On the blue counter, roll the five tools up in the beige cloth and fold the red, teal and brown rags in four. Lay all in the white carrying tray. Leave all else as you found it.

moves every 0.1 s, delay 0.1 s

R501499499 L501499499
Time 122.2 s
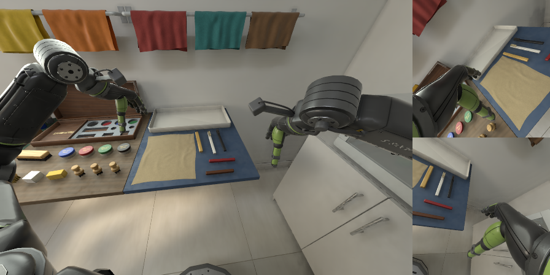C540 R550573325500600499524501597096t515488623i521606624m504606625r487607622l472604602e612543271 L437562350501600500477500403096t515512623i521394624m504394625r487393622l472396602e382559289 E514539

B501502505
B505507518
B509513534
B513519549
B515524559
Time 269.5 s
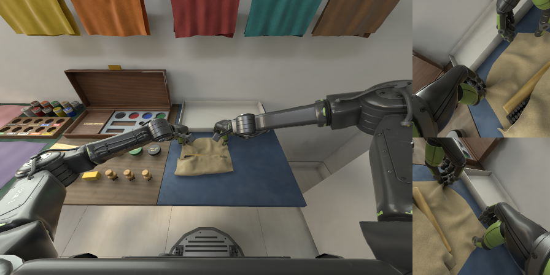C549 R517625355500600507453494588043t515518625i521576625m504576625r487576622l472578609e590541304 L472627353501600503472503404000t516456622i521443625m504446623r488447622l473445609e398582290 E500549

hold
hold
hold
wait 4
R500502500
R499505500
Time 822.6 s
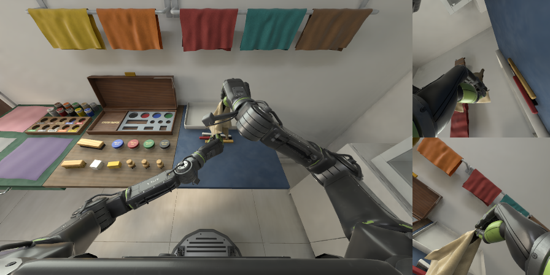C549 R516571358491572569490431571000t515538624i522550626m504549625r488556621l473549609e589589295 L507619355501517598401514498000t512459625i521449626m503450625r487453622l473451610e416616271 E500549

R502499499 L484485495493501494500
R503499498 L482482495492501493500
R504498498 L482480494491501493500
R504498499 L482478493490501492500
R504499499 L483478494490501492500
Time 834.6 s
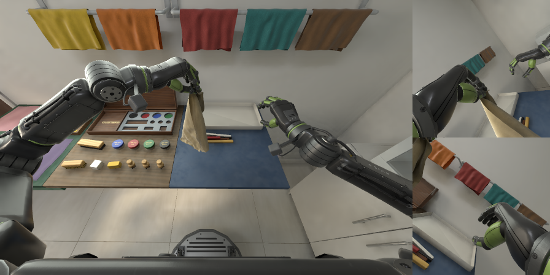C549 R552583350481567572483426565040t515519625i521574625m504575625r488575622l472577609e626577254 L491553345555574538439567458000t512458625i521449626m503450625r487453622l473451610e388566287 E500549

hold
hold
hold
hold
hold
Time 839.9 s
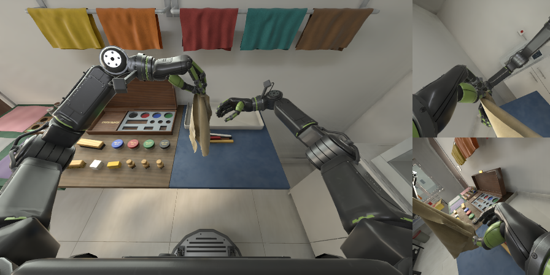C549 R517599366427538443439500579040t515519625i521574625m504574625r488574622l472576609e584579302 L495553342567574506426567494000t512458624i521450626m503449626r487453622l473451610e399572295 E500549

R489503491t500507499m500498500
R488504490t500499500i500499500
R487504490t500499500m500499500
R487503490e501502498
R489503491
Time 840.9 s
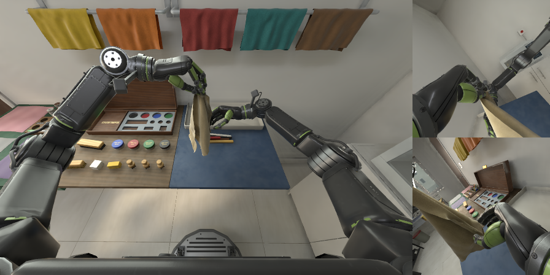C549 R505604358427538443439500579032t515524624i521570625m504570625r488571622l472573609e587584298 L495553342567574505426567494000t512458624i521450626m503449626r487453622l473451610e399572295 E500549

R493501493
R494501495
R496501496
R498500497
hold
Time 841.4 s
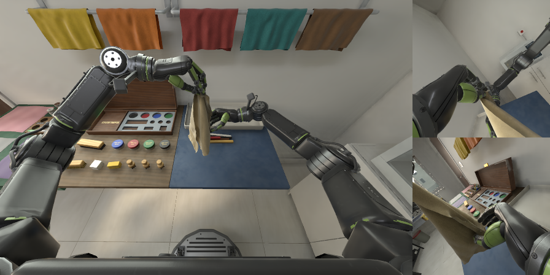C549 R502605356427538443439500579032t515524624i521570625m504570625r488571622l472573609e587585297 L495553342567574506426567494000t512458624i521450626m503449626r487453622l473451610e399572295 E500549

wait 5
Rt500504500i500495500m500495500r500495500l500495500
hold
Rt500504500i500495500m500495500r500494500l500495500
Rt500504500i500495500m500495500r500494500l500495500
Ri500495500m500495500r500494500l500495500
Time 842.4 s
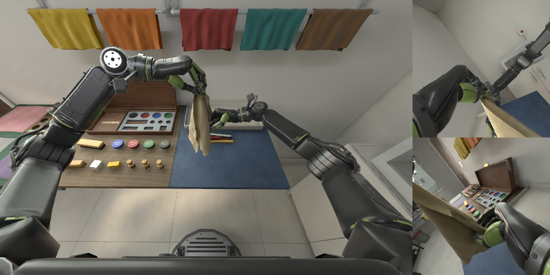C549 R502605355427538443439500579023t515528624i521565625m504565625r488566622l472568609e587585297 L495553342567574506426567494000t512458624i521450626m503449626r487453622l473451610e399572295 E500549

Rt500503500i500495500m500495500r500494500l501495500
Rt500503500i500495500m500495500r500494500l501495500
Rt500504500i500495500m500495500r500494500l500495500
Rt500504500i500494500m500494500r500494500l500495500
Rt500504500i500494500m500494500r500494500l500495500
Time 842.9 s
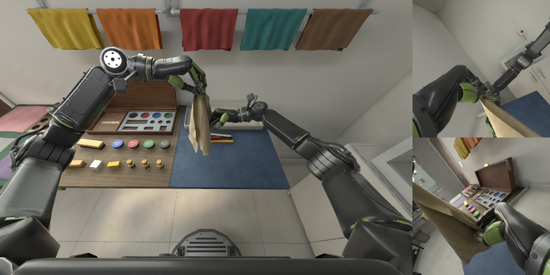C549 R502605355427538443439500579010t515532624i521558626m504558626r488556622l473560609e587585297 L495553342567574506426567494000t512458624i521450626m503449626r487453622l473451610e399572295 E500549

Rt500504500i500494500m500494500r500494500l500495500
Rt499504500i500494499m500494500r500494499l500495500
Rt499504500i500494498m500494499l500495500
Rt500505500l500495500
Rt500506500
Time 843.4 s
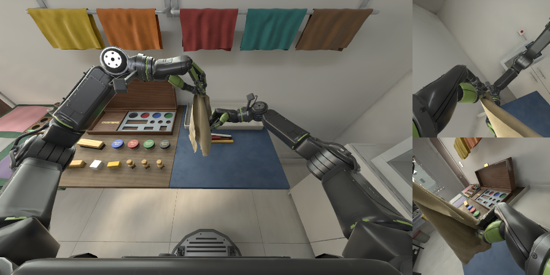C549 R502605355427538443439500579000t515537625i521550625m504548626r488547621l472552609e587585297 L495553342567574506426567494000t512458624i521450626m503449626r487453622l473451610e399572295 E500549

Rt500508499
Rt501507498i499497499
Rt502515495i499493498m500495498
Rt502522491i499488496m501493497
Rt503523490i499488495
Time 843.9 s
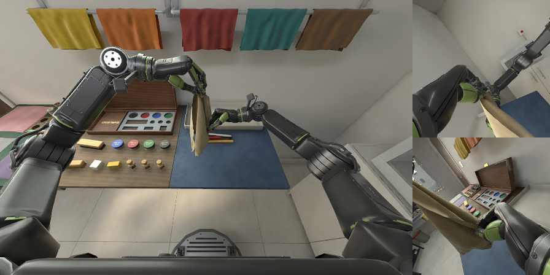C549 R502605355427538443439500579000t515539625i521550626m504548626r488547621l472549609e587585297 L495553342567574506426567494000t512458624i521450626m503449626r487453622l473451610e399572295 E500549

Rt503523491i498488495
Ri497488495
hold
hold
hold
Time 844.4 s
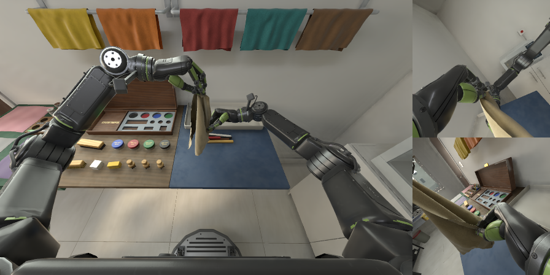C549 R502605355427538443439500579000t514540625i521549625m505547626r488547621l472549609e587585297 L495553342567574506426567494000t512458624i521450626m503449626r487453622l473451610e399572295 E500549

hold
hold
hold
hold
hold
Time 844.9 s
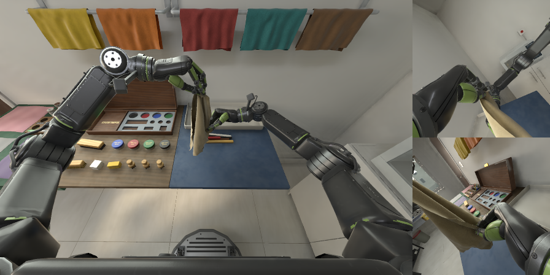C549 R502605355427538443439500579000t514540625i520549625m505547626r488547621l472549609e587585297 L495553342567574506426567494000t512458624i521450626m503449626r487453622l473451610e399572295 E500549

hold
hold
R502497499501501499500
R505495499503502499500 L499499499
R510492499505502498500 L498500500
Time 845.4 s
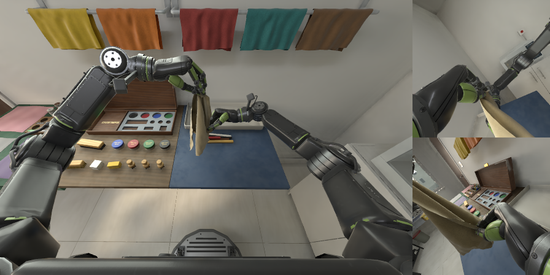C549 R502605356427538444439500579000t514540625i520549625m505547626r488547621l472549609e588585297 L495553342567574505426567494000t512458624i521450626m503449626r487453622l473451610e399572295 E500549

R514488499508504496500m500494496 L498501500
R517485499510505495500 L497501500
R519484498510505495500 L496501501
R518483497511505495500e523485490 L496502502
R517483497511506495500 L496503502
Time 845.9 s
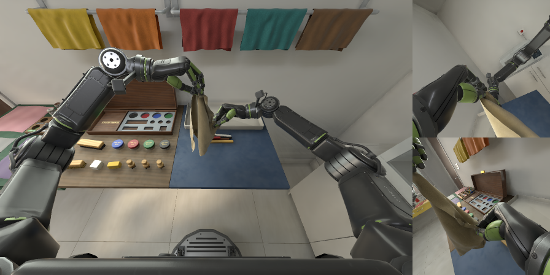C549 R510599356426551456445492583000t514540625i520550625m504547625r488547621l472549609e598581293 L493554343567574506426567494000t512458624i521450626m503449626r487453622l473451610e399572295 E500549

R517482496511506494500 L495503503
R517481496512506494500 L494504504
R517478495513506493500 L494505505
R517478494513507493500 L494505505
R516478495513507494500 L494505505
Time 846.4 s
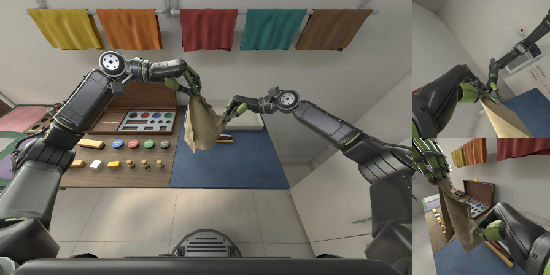C549 R519590355429567478453479586000t514540625i520550625m504546625r488547621l472549609e610572286 L490556346567574506426567494000t512458624i521450626m503449626r487453622l473451610e399574294 E500549

R515478495513506494500 L494506505
R513479495513506493500 L494506505
R512481495512506494500 L495505505
R510482496512506494500 L495505504
R509483497512506494500 L496505504
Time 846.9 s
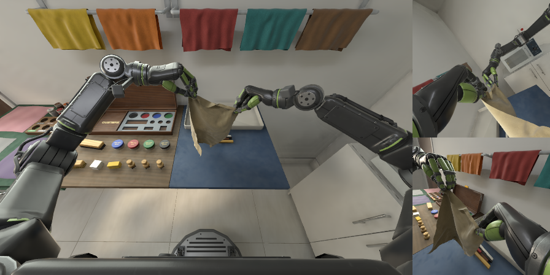C549 R528579354437577504460463584000t514540625i520549625m504546625r488547621l472549609e619564278 L487560350567574506426567494000t512458624i521450626m503449626r487453622l473451610e399576294 E500549

R508483497511506495500 L496506504
R507484496511506495500 L497506504
R506484497511505494500 L497506504
R506484497510505495500 L497505503
R505487497509505496500e503496495 L498504503
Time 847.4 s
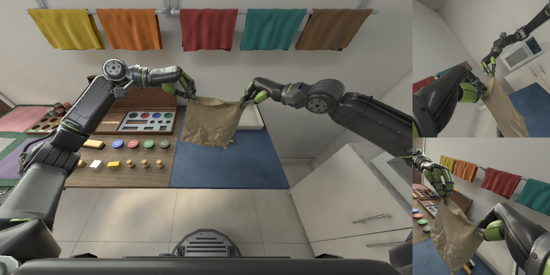C549 R533571354447580528464449578000t514540625i520549625m504546625r488547621l472549609e623559273 L486564352567574506426567494000t512458624i521450626m503449626r487453622l473451610e400577294 E500549

R504490498507504496500e501496498 L498503502
R502493498505502497500e501498499 L499502501
L499501500e499499500
hold
hold
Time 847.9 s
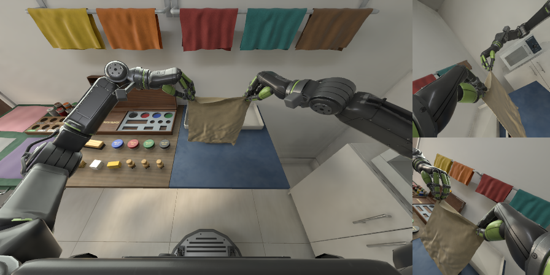C549 R535566354454579540466443574000t514540625i520549625m504546625r488547621l472549609e624558271 L485565354567574505426567494000t512458624i521450626m503449626r487453622l473451610e400577294 E500549

hold
hold
hold
R499499499
hold
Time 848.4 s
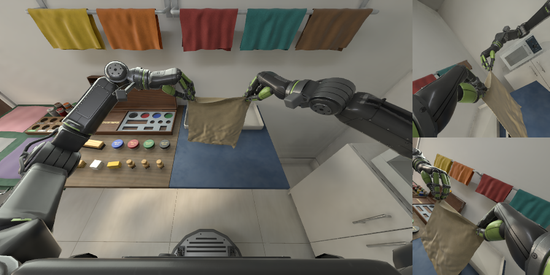C549 R535567354453579539466443574000t514540625i520549625m504546625r488547621l472549609e624558271 L485565354567574506426567494000t512458624i521450626m503449626r487453622l473451610e400577294 E500549

hold
hold
hold
hold
hold
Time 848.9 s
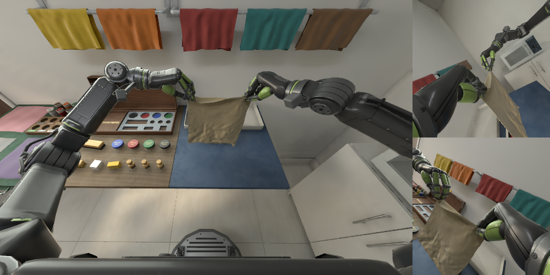C549 R535567354454579539466443574000t514540625i520549625m504546625r488547621l472549609e624558271 L485565354567574506426567494000t512458624i521450626m503449626r487453622l473451610e400577294 E500549

hold
hold
hold
hold
hold
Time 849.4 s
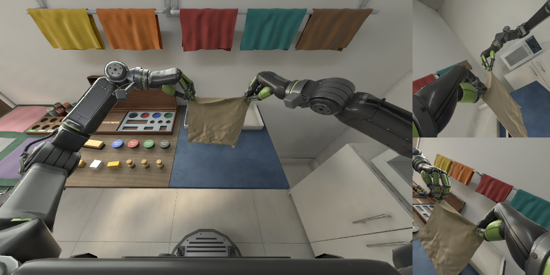C549 R535567354453579539466443574000t514540625i520549625m504546625r488547621l472549609e624558271 L485565354567574506426567494000t512458624i521450626m503449626r487453622l473451610e400577294 E500549

hold
hold
hold
hold
hold
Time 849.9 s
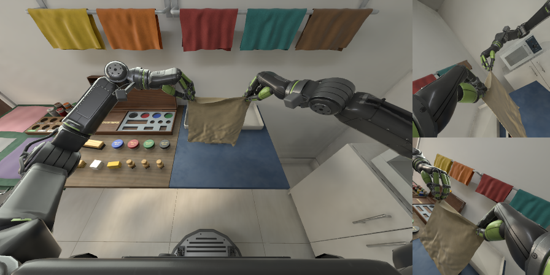C549 R535567354453579539466443574000t514540625i520549625m504546625r488547621l472549609e624558271 L485565354567574506426567494000t512458624i521450626m503449626r487453622l473451610e400577294 E500549

hold
hold
hold
hold
hold
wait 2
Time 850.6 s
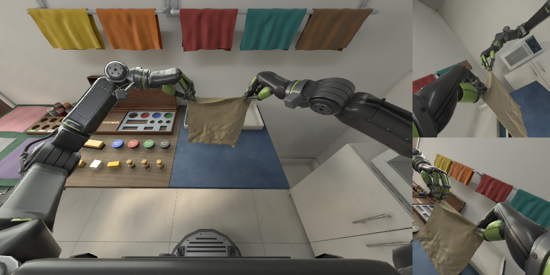C549 R535567354453579539466443574000t514540625i520549625m504546625r488547621l472549609e624558271 L485565354567574506426567494000t512458624i521450626m503449626r487453622l473451610e400577294 E500549

hold
hold
hold
hold
R500502502501502499500 L500502502500498500500
R500505506501504498500 L501506506500496500500
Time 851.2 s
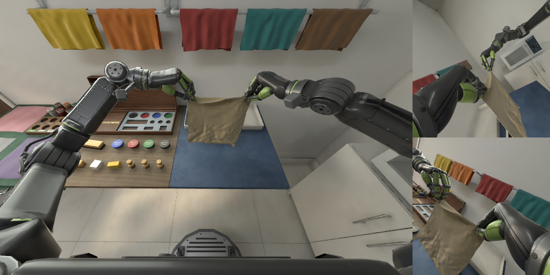C549 R535567354454579540466443574000t514540625i520549625m504546625r488547621l472549609e624558271 L485565354567574506426567494000t512458624i521450626m503449626r487453622l473451610e400577294 E500549

R501508509501506497500 L501509509500494500500
R502509512502507496500 L501511512500492500500
R502510513502508495500 L502512513500492500500
R501511512502508495500 L502513513500492500500
R501512511502508495500 L501513512501492500500
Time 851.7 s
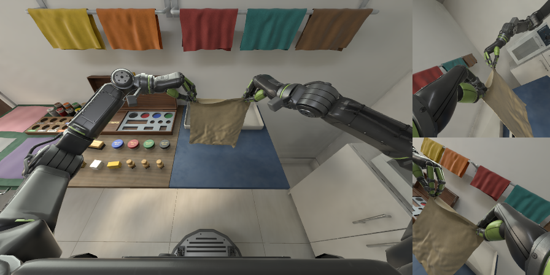C549 R536572361465581547471443577000t514540625i520549625m504546625r488547621l472549609e621561275 L486571361566574514427567485000t512458624i521450626m503449626r487453622l473451610e400579294 E500549

R501513510502507496500 L501513510501493500500
R501512507502505497500 L501513507500495500500
R501512504501503498500 L500513504500497500500
R500511502 L500512501
R500512500500501499500 L500511499
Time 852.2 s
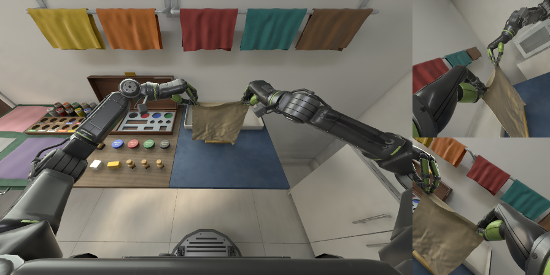C549 R537580366474582552475443578000t514540625i520550625m504546625r488547621l472549609e618566278 L487579366564574520429567478000t512458624i521450626m503449626r487453622l473451610e401583292 E500549

R500511498 L499510498e499503498
R500511497 L499511498
R500511498 L499511498
R500512498 L500512497
R500513496 L499513496
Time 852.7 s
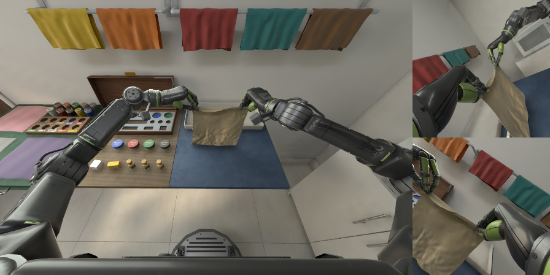C549 R537586366475582552475443578000t514540625i520550625m504546625r488547621l472549609e618569278 L487586366564574520429567478000t512458624i521450626m503449626r487453622l473451610e401586291 E500549

R500514493 L499515493
R500515489 L499515489
R500517485 L499516485
R499517482e505506489 L499516481
R500518479e505505488 L499517479
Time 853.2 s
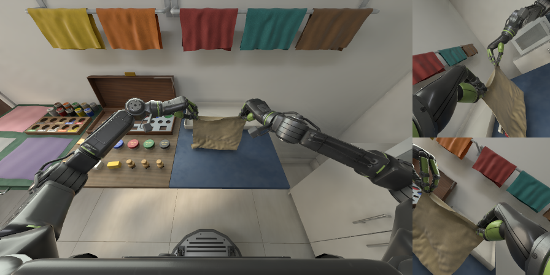C549 R537596360475582552475443578000t514540625i520550625m504546625r488547621l472549609e618574274 L487595361564574520429567478000t512458624i521450626m503449626r487453622l473451610e400591287 E500549

R500519477 L499518478
R500519476 L500519476
R500518475 L499518474
R500519474 L499518474e489506481
R499519475 L499518474
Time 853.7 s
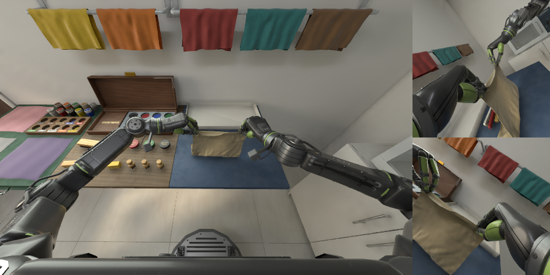C549 R537606348475582552475443578000t514540625i520550625m504546625r488547621l472549609e621578266 L487606348564574520429567478000t512458624i521450626m503449626r487453622l473451610e395596277 E500549

R500518476 L499518475
R500517477 L499517477
R500517479 L500516478
R500517480 L500516480
R500516481 L499515481
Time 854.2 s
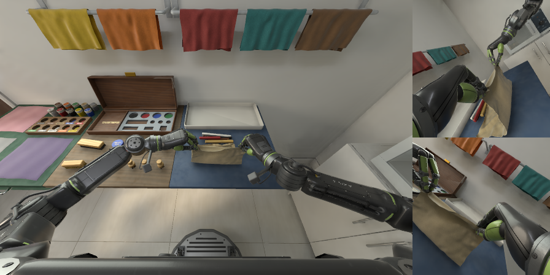C549 R537616336475582552475443578000t514540625i520550625m504546625r488547621l472549609e623582258 L487616336564574520429567478000t512458624i521450626m503449626r487453622l473451610e390600267 E500549

R500516480 L499515480
R500517480 L499516479
R499517480e502503491 L499516479
R499517480 L499517480
R500517480 L500516480e497503485
